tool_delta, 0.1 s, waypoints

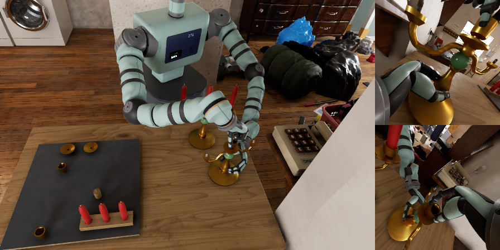R 200 601 531, 0 100 1, 99 0 17, 5, tips -2 26 105, 27 50 105, 5 38 58. L 204 739 532, -84 26 -47, -48 0 88, 32, tips 14 -15 105, 18 -59 105, 4 -60 105. Base. Camera 790, 5 71 71, 100 -7 0

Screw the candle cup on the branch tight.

R500499499498500500495t510504500i493495498m500500499 L500500501500500500486t503479495i499512497m500507498
